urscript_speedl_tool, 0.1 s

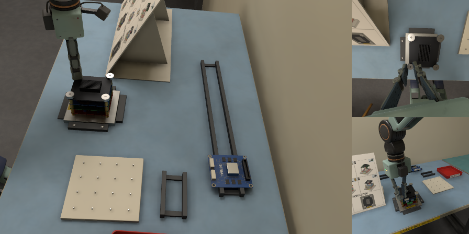R -204 576 683, 0 100 0, 28 0 -96, 18. Base. Camera 675, 7 73 68, 100 -9 0

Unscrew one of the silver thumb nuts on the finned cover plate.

speedl(in_tool([0.000, 0.000, 0.000, 0.00, -0.04, -2.05]), a=5)
rq_move(237)
set_base([0.000, 0.000, 0.00])
